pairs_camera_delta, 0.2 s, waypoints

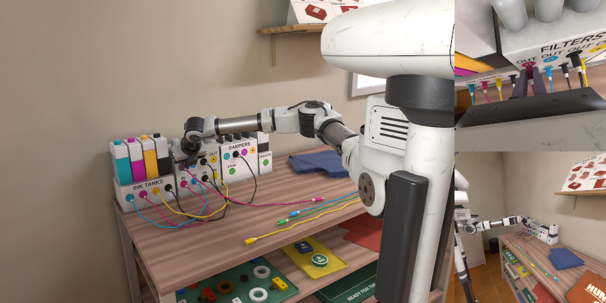R -158 54 1181, -27 55 79, 88 -20 44, 13. Base. Camera 532, -6 -95 -31

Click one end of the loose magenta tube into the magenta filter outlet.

position x=-6 y=-2 z=+10 rotation rx=+0.5 ry=+0.0 rz=-0.2 grip=-13 | base forward=+0 left=+0 turn_left=+0.0
